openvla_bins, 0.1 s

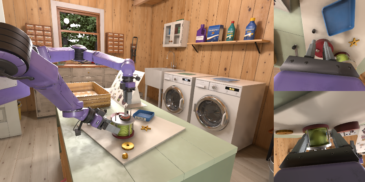R -115 170 741, 68 47 57, -53 -22 82, 80. L -58 61 951, -3 97 23, 58 21 -79, 27. Base. Camera 394, 4 -97 -23

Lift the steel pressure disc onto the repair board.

128 128 128 128 128 128 192 128 126 108 129 128 128 114 128 128 128
